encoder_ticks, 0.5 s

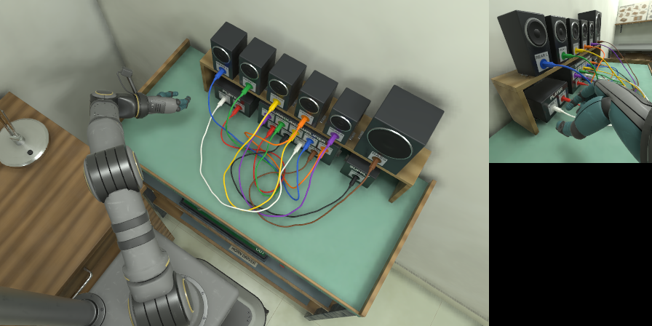R joints -53 51 4 78 111 -75 9, 501 319 119, 76 10 -64, 17 -99 4, 13, tips 12 22 104, 13 58 105, 5 37 62. Torso joints 590. Base. Camera 111 -148 1062, 32 21 -92, 56 -83 0
1447,2634,2098,2941,3309,1196,2151,13,12,22,104,13,58,105,5,37,62,590,0,0,2048

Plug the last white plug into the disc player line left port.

1397,2455,2142,3131,3284,1202,2153,13,12,22,104,13,57,105,5,37,63,590,0,0,2048
